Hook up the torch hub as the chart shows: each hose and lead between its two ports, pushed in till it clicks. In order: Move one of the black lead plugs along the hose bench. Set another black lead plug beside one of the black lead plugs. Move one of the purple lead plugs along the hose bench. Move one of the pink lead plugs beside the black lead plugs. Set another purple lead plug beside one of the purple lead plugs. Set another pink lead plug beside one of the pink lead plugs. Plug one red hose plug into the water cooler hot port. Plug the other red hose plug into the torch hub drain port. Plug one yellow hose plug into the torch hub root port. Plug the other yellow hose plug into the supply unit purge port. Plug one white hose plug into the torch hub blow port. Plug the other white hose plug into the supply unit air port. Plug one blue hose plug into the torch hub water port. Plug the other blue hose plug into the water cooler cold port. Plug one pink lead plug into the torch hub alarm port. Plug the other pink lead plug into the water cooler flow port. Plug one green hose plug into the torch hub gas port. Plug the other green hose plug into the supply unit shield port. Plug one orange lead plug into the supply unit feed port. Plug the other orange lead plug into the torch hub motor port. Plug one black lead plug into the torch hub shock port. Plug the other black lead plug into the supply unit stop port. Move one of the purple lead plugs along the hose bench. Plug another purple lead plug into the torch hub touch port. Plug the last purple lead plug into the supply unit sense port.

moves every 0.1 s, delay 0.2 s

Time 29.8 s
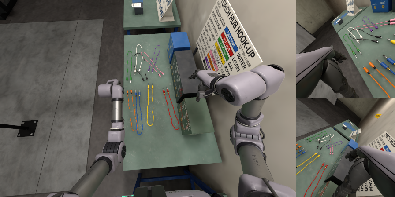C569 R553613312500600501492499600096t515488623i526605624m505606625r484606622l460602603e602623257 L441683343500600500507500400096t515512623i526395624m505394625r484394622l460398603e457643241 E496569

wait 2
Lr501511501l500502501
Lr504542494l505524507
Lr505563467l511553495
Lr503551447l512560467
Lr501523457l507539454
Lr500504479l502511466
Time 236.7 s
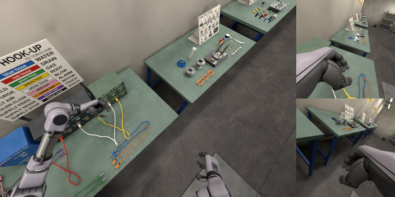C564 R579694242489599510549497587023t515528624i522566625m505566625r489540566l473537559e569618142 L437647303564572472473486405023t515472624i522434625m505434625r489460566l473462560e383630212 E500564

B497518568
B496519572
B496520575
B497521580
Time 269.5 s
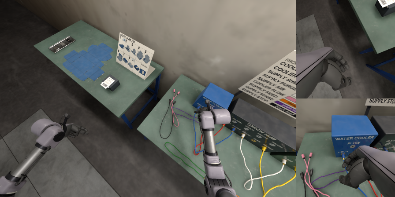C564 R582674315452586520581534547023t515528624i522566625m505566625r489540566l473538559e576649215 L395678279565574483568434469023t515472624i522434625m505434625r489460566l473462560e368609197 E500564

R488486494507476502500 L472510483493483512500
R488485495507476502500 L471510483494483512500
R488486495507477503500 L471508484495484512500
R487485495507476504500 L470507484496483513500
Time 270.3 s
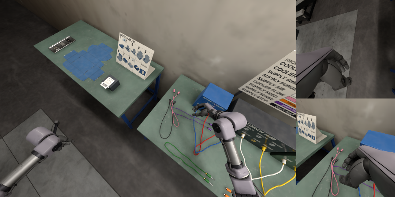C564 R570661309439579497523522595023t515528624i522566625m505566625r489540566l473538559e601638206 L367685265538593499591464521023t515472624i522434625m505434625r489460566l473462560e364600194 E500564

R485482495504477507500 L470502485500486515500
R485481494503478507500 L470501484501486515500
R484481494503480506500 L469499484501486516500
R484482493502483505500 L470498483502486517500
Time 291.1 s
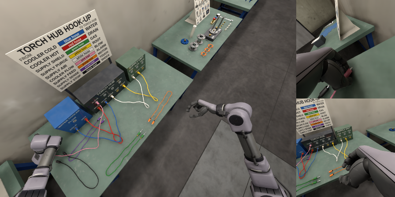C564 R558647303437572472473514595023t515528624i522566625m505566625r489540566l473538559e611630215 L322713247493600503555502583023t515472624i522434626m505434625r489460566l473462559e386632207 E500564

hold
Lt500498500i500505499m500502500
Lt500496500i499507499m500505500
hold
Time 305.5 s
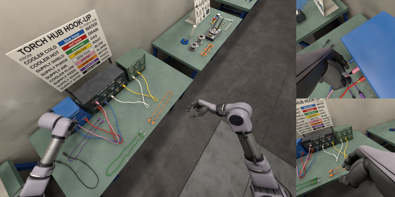C564 R558647303437572472473514595023t515528624i522566625m505566625r489540566l473538559e611630215 L378677291523586546563451561023t515472624i522434626m505434625r489460561l473462555e384630203 E500564

L520486504503524505500r500500503
L517488508503524505500
L516490510504525505500
L515491509505525505500
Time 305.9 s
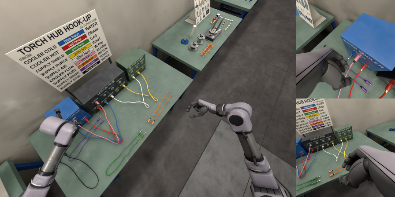C564 R558647303437572472473514595023t515528624i522566625m505566625r489540566l473538559e611630215 L388670292532587538585456529023t515472624i522434626m505434625r489460566l473463559e388633200 E500564

L515491507505524505500
L517491506506525504500
L517492505506525503500
L517492504506525503500
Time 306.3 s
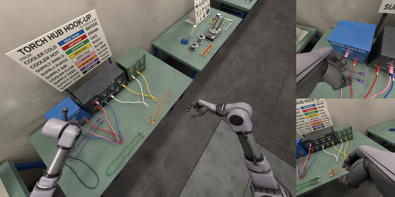C564 R558647303437572472473514595023t515528624i522566625m505566625r489540566l473538559e611630215 L394667294538587533592461498023t515472624i522434626m505434625r489460566l473463559e391635197 E500564

L517492504507524502500
L517492505507524501500
L516492504507524500500
L517491505507524500500
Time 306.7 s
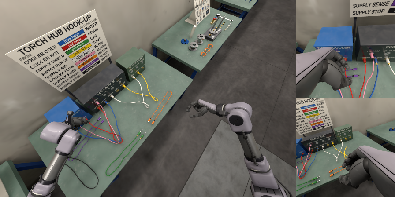C564 R558647303437572472473514595023t515528624i522566625m505566625r489540566l473538559e611630215 L403663296546585524584467457023t515472624i522434626m505434625r489460566l473463559e387631193 E500564

L517492504507524499500
L517493505507524498500
L517492505507524498500
L518492505506524497500
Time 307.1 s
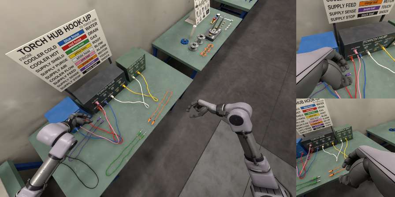C564 R558647303437572472473514595023t515528624i522566625m505566625r489540566l473538559e611630215 L409660297553583516566471431023t515472624i522434626m505434625r489460566l473463559e377621192 E500564

L518492505506524497500
L517491506506524496500
L518491507506523496500
L519491507505523495500
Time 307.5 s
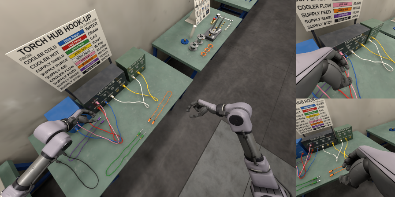C564 R558647303437572472473514595023t515528624i522566625m505566625r489540566l473538559e611630215 L418656299560580502532477408023t515472624i522434626m505434625r489460566l473463559e371614196 E500564

L521491507504523495500
L522490507503523495500
L523490507503523494500
L523489506503520494500
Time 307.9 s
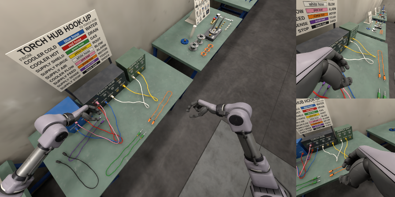C564 R558647303437572472473514595023t515528624i522566625m505566625r489540566l473538559e611630215 L426652301563576487503481402023t515472624i522434626m505434625r489460566l473463559e374619203 E500564

L523489506502518495500
L518492504501513497500
L513494503501508498500
L505497501
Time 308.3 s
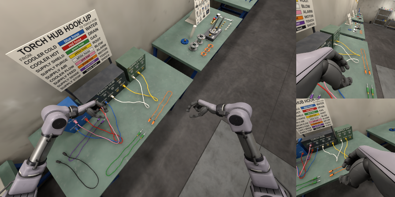C564 R558647303437572472473514595023t515528624i522566625m505566625r489540566l473538559e611630215 L436648303564572473475486404023t515472624i522434626m505434625r489460566l473463559e382628213 E500564

L502500501500501500500
L500500501
hold
hold
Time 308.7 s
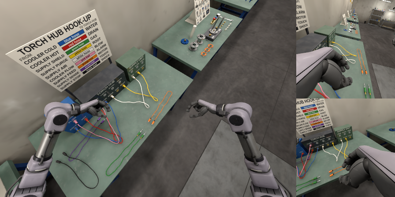C564 R558647303437572472473514595023t515528624i522566625m505566625r489540566l473538559e611630215 L437647303563572472473486405023t515472624i522434626m505434625r489460566l473463559e384630215 E500564

B503495502
B507487505
B513478509
B519470513
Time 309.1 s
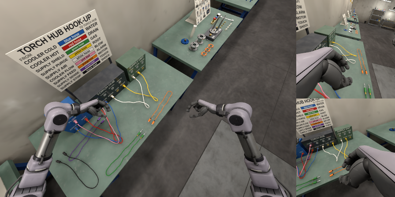C564 R558647303437572472473514595023t515528624i522566625m505566625r489540566l473538559e610630214 L437647303563572472473486405023t515472624i522434626m505434625r489460566l473463559e383630215 E500564

B524462516
L501500501 B528455518
B531450520
B534444523
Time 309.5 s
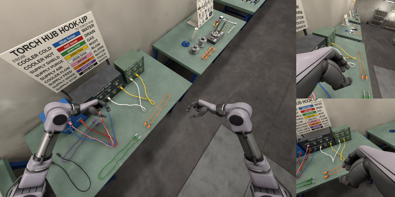C564 R558647303437572472473514595023t515528624i522566625m505566625r489540566l473538559e609630212 L437647303563572472473486405023t515472624i522434626m505434625r489460566l473463559e381630214 E500564

B535443524
B537441524
B537441524
B535443523
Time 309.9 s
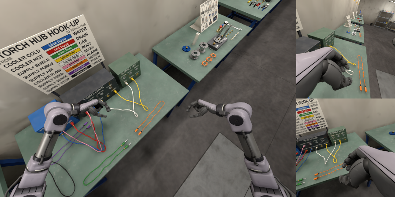C564 R558647303437572471473514595023t515528624i522566625m505566625r489540566l473538559e611630215 L437647303563572472473486405023t515472624i522434626m505434625r489460566l473463559e384630215 E500564

B534446522
B532450521
B527457518
B523462516
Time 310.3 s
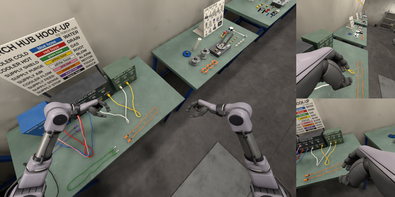C564 R558647303437572472473514595023t515528624i522566625m505566625r489540566l473538559e609630212 L437647303563572472473486405023t515472624i522434626m505434625r489460566l473463559e382630214 E500564

B518469513
B513479509
B507488505
hold
